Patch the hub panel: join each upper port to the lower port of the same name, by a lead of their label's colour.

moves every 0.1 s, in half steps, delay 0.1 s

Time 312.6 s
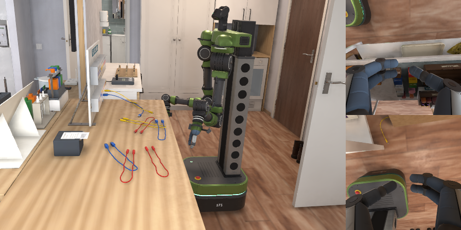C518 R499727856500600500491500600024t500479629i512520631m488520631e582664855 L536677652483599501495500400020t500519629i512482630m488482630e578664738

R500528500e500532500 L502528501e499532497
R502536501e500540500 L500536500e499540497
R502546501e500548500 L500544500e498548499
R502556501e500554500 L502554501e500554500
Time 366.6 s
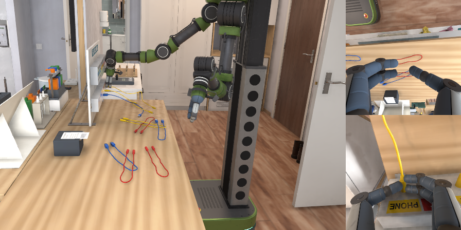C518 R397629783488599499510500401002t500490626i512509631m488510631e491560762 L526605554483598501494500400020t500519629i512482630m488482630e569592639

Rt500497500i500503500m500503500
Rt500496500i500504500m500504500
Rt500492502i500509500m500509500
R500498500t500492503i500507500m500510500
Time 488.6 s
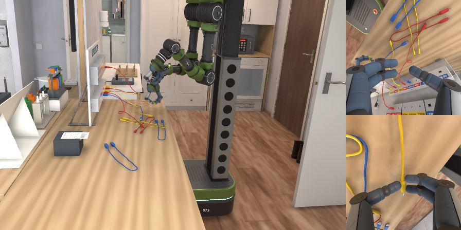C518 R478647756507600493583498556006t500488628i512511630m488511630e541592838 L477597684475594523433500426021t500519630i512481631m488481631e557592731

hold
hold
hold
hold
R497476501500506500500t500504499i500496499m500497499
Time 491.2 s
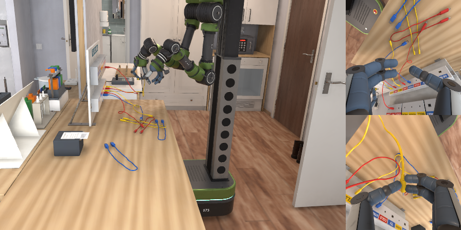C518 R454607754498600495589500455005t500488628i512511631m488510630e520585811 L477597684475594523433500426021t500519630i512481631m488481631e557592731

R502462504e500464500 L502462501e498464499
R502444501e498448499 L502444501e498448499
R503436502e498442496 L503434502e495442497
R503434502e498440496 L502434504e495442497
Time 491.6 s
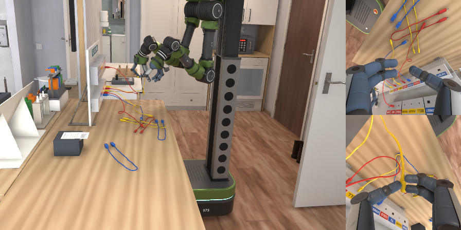C518 R454602754498600495589500455005t500488628i512511631m488510630e520581811 L477592684475594523433500426021t500519630i512481631m488481631e557588731

R503442502e498442499 L502442504e500442500
R502458501e502450501 L501458503e505450503
hold
hold
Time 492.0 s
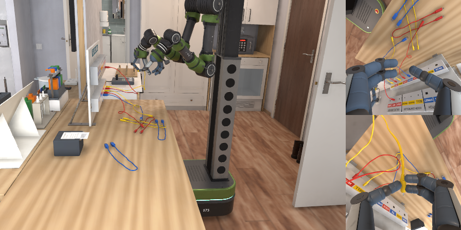C518 R454593754498600495589500455005t500488628i512511631m488510630e520571811 L477583684475594523433500426021t500519630i512481631m488481631e557579731

hold
hold
R501498503
hold
hold
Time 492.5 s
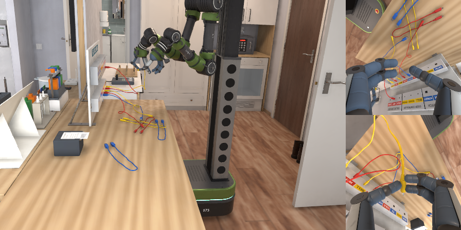C518 R454592754498600495589500455005t500488628i512511631m488510630e520570811 L477582684475594523433500426021t500519630i512481631m488481631e557577731

R502498504
hold
R501498506 B500501500
R502498508 B500502500
R500498510 B500503500
R500498510 B500504500
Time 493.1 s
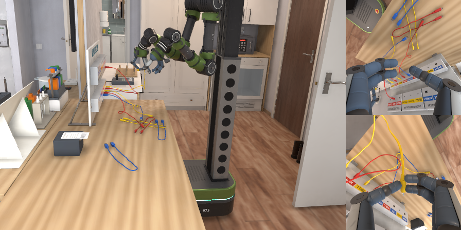C518 R454592754498600495589500455005t500488628i512511631m488510630e520570811 L477582684475594523433500426021t500519630i512481631m488481631e557577731

R501498513 B500505500
R500498514 B500505500
R500498517 B500506500
R499498519 B500506500
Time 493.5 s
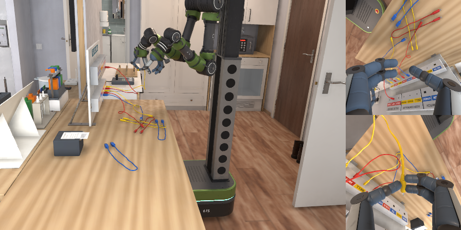C518 R454592754498600495589500455005t500488628i512511631m488510630e521570810 L477582682475594523433500426021t500519630i512481631m488481631e558577729

R500500522 B500507500
R500500522 B500508500
R500498524 B500509500
R500498524 B500509500
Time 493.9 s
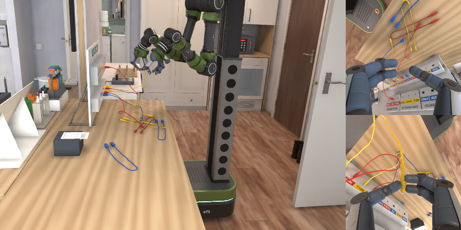C518 R454592754498600495589500455005t500488628i512511631m488510630e522571809 L478582679475594523433500426021t500519630i512481631m488481631e558577726

R498498528 B500510500
R499498530 B500510499
R498498532 B500511499
R499498533 B500512500
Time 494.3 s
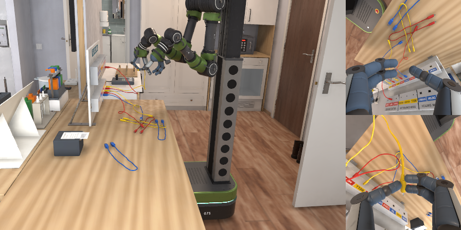C518 R454592753498600495589500455005t500488628i512511631m488510630e523572807 L478582675475594523433500426021t500519630i512481631m488481631e559577722

R498498535 B500512500
R498498535 B500512500
R497500537 B500513500
R499500538 B500514500
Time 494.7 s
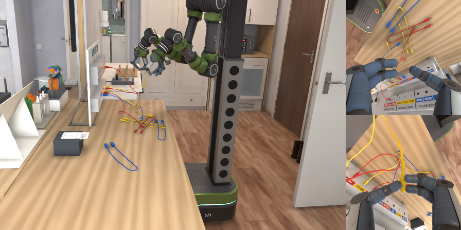C518 R454592753498600495589500455005t500488628i512511631m488510630e525573804 L479582669475594523433500426021t500519630i512481631m488481631e559577715

R498498539 B500514500
R498498539 B500515500
R498500542 B500515500
R495498543 B501515499
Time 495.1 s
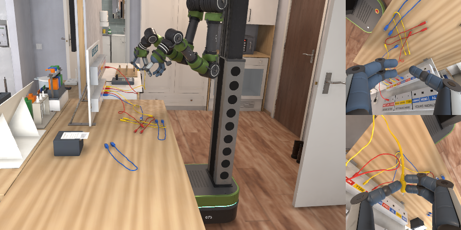C518 R454592753498600495589500455005t500488628i512511631m488510630e527574802 L479582663475594523433500426021t500519630i512481631m488481631e560577710

R497498544 B501516499
R496498545 B500516500
R497500544 B500516500
R499498545 B500516500
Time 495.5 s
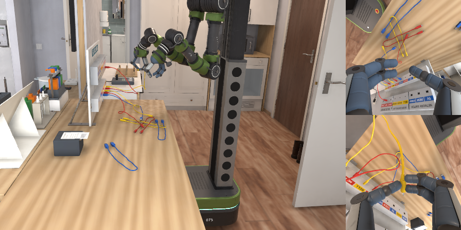C518 R454592753498600495589500455005t500488628i512511631m488510630e530575797 L480582656475594523432500426021t500519630i512481631m488481631e561577702

R498498547 B500517500
R496500548i500495496m500496498 B500517500
R496498548 B500517500
R495500547 B500517500
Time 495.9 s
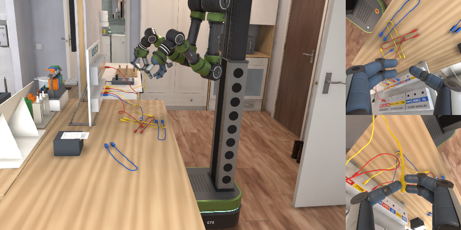C518 R454592753498600495589500455005t500488628i512510630m488510630e532575794 L481582649475594523432500426021t500519630i512481631m488481631e561577696

R496500548 B500518500
R496498548 B500518499
R496498548 B500517499
R497498548 B500517500
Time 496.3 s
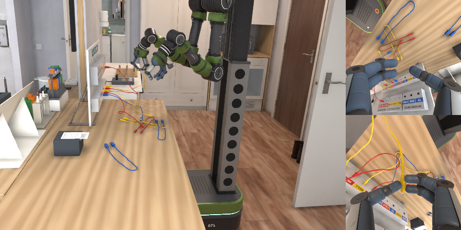C518 R454592752498600495589500455005t500488628i512510630m488510630e536576788 L482582641475594523432500426021t500519630i512481631m488481631e562577687

R497500548 B500517500
R497498548 B500517500
R498500547 B500517500
R497498548 B500517500
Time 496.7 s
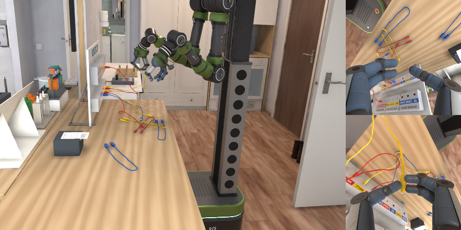C518 R454592753498600495589500455005t500488628i512510630m488510630e538576783 L483582633475594523432500426021t500519630i512481631m488481631e563577679

R498498547502498501500 B500517500
R498498547 B500517500
R498500547 B500517499
R496500545 B500516499
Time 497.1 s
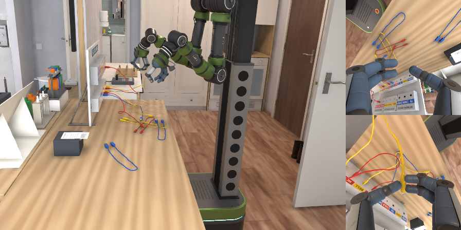C518 R454592752498600495590500455005t500488628i512510630m488510630e541577778 L483582627475594523432500426021t500519630i512481631m488481631e564577674

R496498545 B500516500
R497498544 B500515500
R498498542 B500515500
R498500542i500495498 B500515500
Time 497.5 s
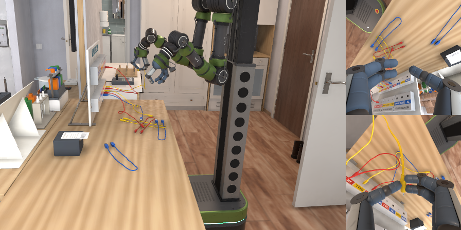C518 R454592752498600495590500456005t500488628i512510630m488510630e543577773 L484582620475594523432500426021t500519630i512481631m488481631e565577667

R497500541 B501515500
R496500538 B501514500
R496498538 B500513500
R497498537 B500513500
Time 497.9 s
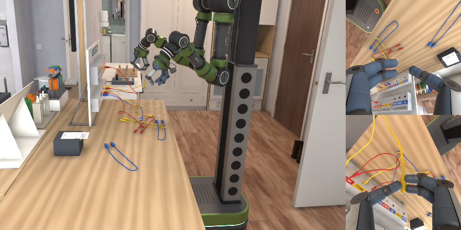C518 R454592752498600496590500456005t500488628i512510630m488510630e544577767 L485582614475594523432500426021t500519630i512481631m488481631e565577660

R499498538 B500513499
R498498535 B500512499
R498500532 B500511500
R499500531 B500511500
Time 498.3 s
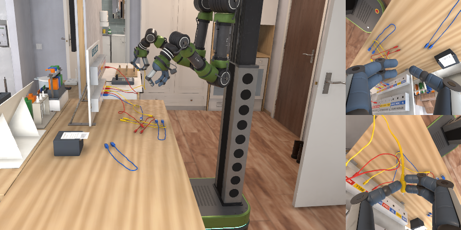C518 R454592753498600496590500455005t500488628i512510630m488510630e546577762 L485582608475594523432500427021t500519630i512481631m488481631e566577654

R499500531 B500511500
R500498529 B500510500
R499498526 B500509500
R501498524 B500508500
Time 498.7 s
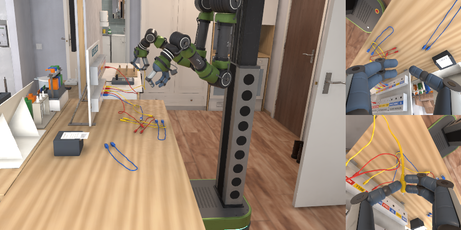C518 R454592753498600496589500455005t500488628i512510630m488510630e546577758 L486582604475594523432500427021t500519630i512481631m488481631e566577650

R499500523 B500508500
R499500523 B500507500
R499500519 B500506500
R501498517 B500505500
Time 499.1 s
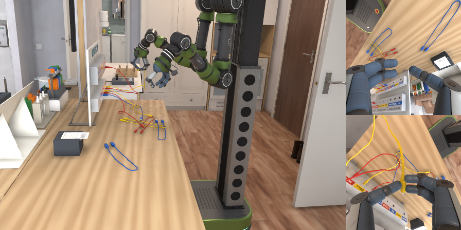C518 R454592753498600496589500455005t500488628i512510630m488510630e547577755 L486582600475594523432500427021t500519630i512481631m488481631e567577647

R502498516 B500505500
R500498514 B500505500
R499498512 B500504500
R501498510 B500503500
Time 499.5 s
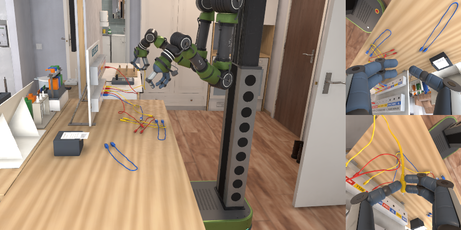C518 R454592753498600496590500455005t500488628i512510630m488510630e547577753 L486582598475594523432500427021t500519630i512481631m488481631e567577644

hold
hold
R502500504
R502500504
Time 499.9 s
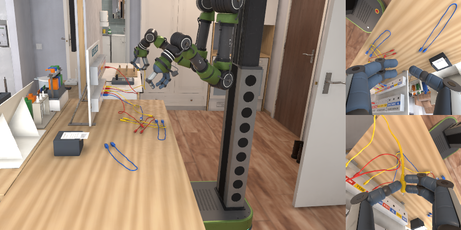C518 R454592753497600496589500455005t500488628i512510630m488510630e547577753 L486582597475594523432500427021t500519630i512481631m488481631e567577644

hold
hold
hold
R476496493500508500500
R450494486500520500500
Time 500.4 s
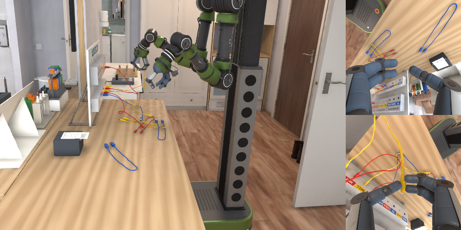C518 R454592754498600496589500455005t500488628i512510630m488510630e547577753 L486582597475594523432500427021t500519630i512481631m488481631e567577644

R421492478501542498500
R405492473501562498500
R401492472503578499500
R402494473503586499500
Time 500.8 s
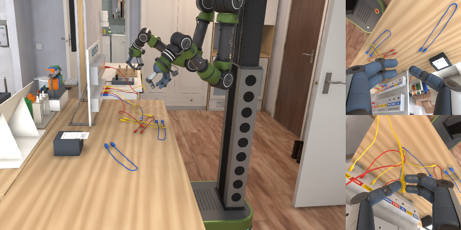C518 R441591751498600496577499436005t500488628i512510630m488510630e530574750 L486582597475594523432500427021t500519630i512481631m488481631e567577644

R404496475504588498500
R403498476502586497500t500506496m500495497
R399500478501578498500t500507496i500494497m500494497
R399504478501564498500t500508495m500494496
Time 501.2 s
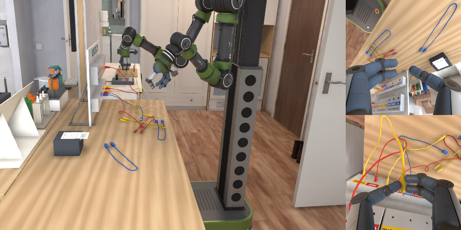C518 R426591746499600499539499408005t500488628i512511630m488510630e510566745 L486582597475594523432500427021t500519630i512481631m488481631e567577644

R415504484500542500500i500493497
R436504488
R458502494
R476500496t500506497i500494497m500495498
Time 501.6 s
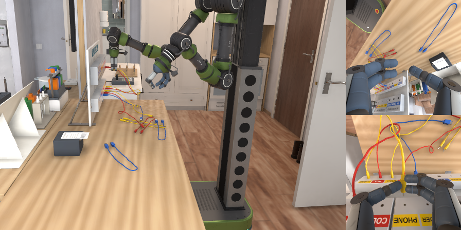C518 R412592744499600499516499401004t500489628i512510630m488510630e497558742 L486582597475594523432500427021t500519630i512481631m488481631e567577644

Rt500505498i500495497m500496498
hold
hold
hold
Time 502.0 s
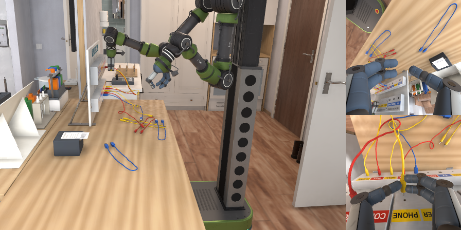C518 R410592743499600499516499401005t500488628i512510630m488510630e496557742 L487582597475594523432500427021t500519630i512481631m488481631e567577644

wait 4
R503498499
hold
hold
R498498499502500501500t500509495i500493496m500494497
R492498497501500503500t500510494i500492495m500493496
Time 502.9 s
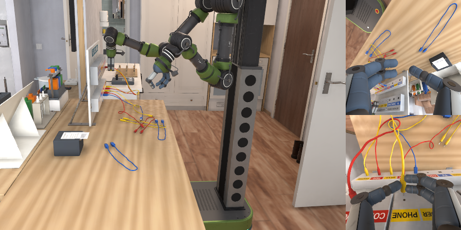C518 R410592743499600499516499401005t500488628i512510630m488510630e496557742 L486582597475594523432500427021t500519630i512481631m488481631e567577644

R488496497501502506500i500491495m500492496
R486496496
R488498497499500504500
R491502499501500503500
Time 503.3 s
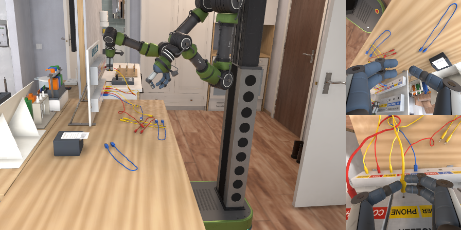C518 R407592742496600500515500401004t500489628i512510630m488510630e495556741 L486582597475594523432500427021t500519630i512481631m488481631e567577644

R493504500
R494506501
hold
R497502501
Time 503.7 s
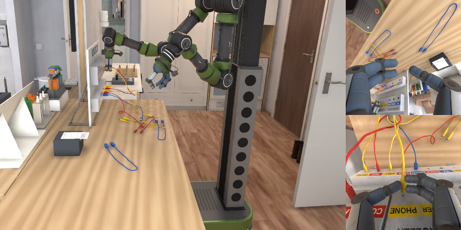C518 R406593742496600500515500401004t500489628i512510630m488510630e494555741 L486582597475594523432500427021t500519630i512481631m488481631e567577644

R497500501
R496498499
R494496501
R493496500
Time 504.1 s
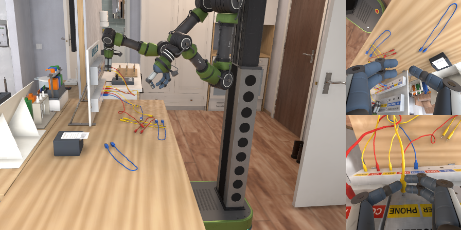C518 R405593742496600500515501401004t500489628i512510631m488510630e493555741 L486582597475594523432500427021t500519630i512481631m488481631e567577644

hold
Rt500510494i500490494m500491495
Rt500511493i500489494m500490495
Rt500513492i500488493m500489494
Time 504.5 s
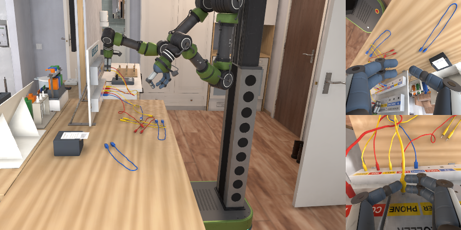C518 R404593742496600500515500401004t500489628i512510630m488510630e493554741 L487582597475594523432500427021t500519630i512481631m488481631e567577644

Rt500513491i500487492m500489493
hold
hold
R499498502t500518487i500482488m500484489
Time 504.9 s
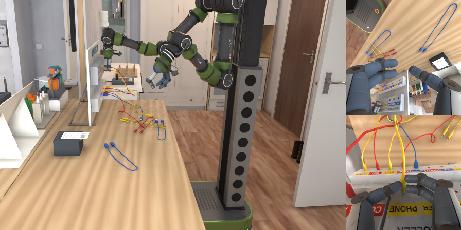C518 R404593742496600500515500401003t500490627i512510630m488510631e493554741 L486582597475594523432500427021t500519630i512481631m488481631e567577644

R498498503t500519485i500481487m500482488
R489498502m500482487
R480496501t500518487i500480486m500481487
R477496499
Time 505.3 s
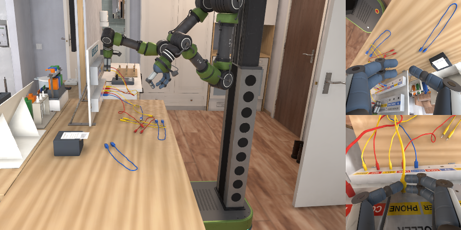C518 R404593742496600500515500401002t500491626i512510630m488510630e492554741 L487582597475594523432500427021t500519630i512481631m488481631e567577644

R477496499499500502500
hold
hold
R492496502
